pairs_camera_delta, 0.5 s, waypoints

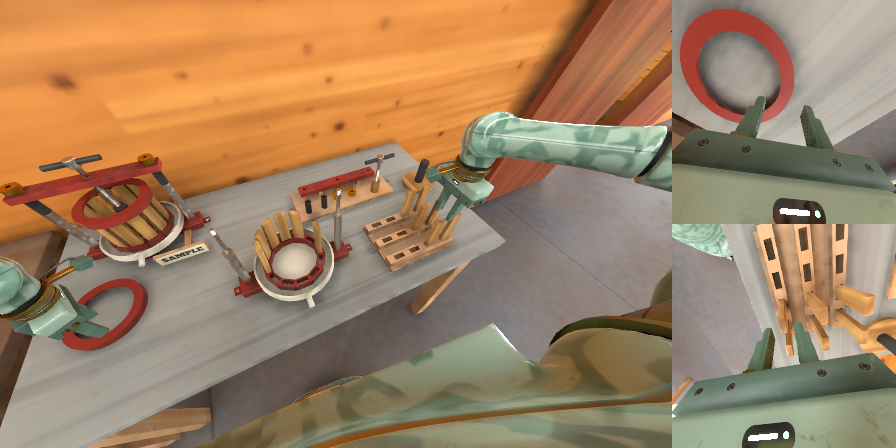R 283 -33 579, 0 63 78, -41 -71 57, 28. L -539 221 500, 0 63 77, 81 45 -37, 50. Base. Camera 1390, 0 -62 -78

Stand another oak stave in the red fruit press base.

R: position x=+5 y=+29 z=+35 rotation rx=-0.2 ry=+0.0 rz=-0.1 | L: position x=+0 y=+0 z=+0 | base forward=+0 left=+0 turn_left=+0.0
